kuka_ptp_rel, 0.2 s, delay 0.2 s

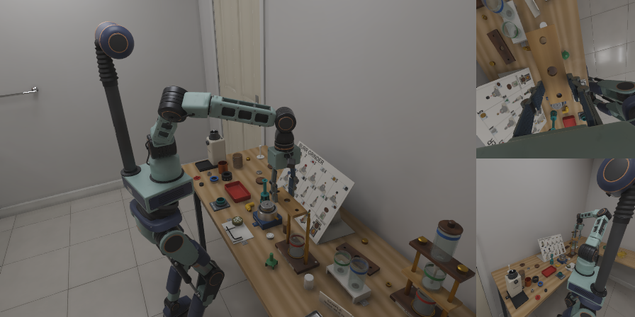R joints 106 44 63 83 140 -77 -115, 239 -502 1077, 0 -1 -100, -97 25 0, 55. Torso joints 388. Base. Camera -450 -1165 1737, 53 70 -47, 78 -62 -5

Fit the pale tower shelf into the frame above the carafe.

PTP_REL {A1 -1.74, A2 0.84, A3 -0.54, A4 -1.45, A5 -0.41, A6 -0.47, A7 0.54}
GRIP(43.8)
